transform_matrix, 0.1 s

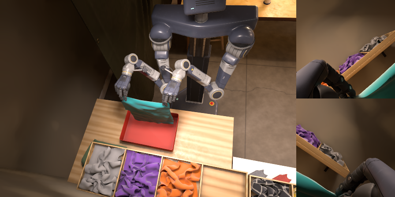R 420 -382 424, 62 -6 -78, 78 -7 63, 0, tips 14 38 124, 24 47 125, 6 49 125, -10 43 56, -22 42 51. L 418 -136 424, 61 -15 -78, -76 18 -63, 0, tips 17 -36 124, 24 -47 125, 6 -45 124, -10 -43 56, -22 -42 51. Base. Camera 860 39 1436, -40 -24 -88, -22 96 -16
right matrix: 0.092 0.777 0.623 0.420 0.996 -0.069 -0.060 -0.382 -0.004 0.626 -0.780 0.424; gripper: 0.000; thumb: 0.014 0.038 0.124; index: 0.024 0.047 0.125; middle: 0.006 0.049 0.125; ring: -0.010 0.043 0.056; little: -0.022 0.042 0.051
left matrix: -0.234 -0.756 0.611 0.418 -0.972 0.182 -0.148 -0.136 0.001 -0.628 -0.778 0.424; gripper: 0.000; thumb: 0.017 -0.036 0.124; index: 0.024 -0.047 0.125; middle: 0.006 -0.045 0.124; ring: -0.010 -0.043 0.056; little: -0.022 -0.042 0.051
base: 0.000 0.000 0.000

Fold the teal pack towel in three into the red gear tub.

right matrix: 0.091 0.790 0.606 0.407 0.996 -0.072 -0.056 -0.400 -0.001 0.608 -0.794 0.409; thumb: 0.021 0.081 0.098; index: 0.016 0.027 0.113; middle: 0.004 0.030 0.111; ring: -0.010 0.042 0.056; little: -0.021 0.042 0.051
left matrix: -0.234 -0.772 0.591 0.405 -0.972 0.187 -0.141 -0.153 -0.002 -0.607 -0.795 0.410; thumb: 0.021 -0.078 0.100; index: 0.016 -0.027 0.114; middle: 0.003 -0.027 0.112; little: -0.021 -0.042 0.051
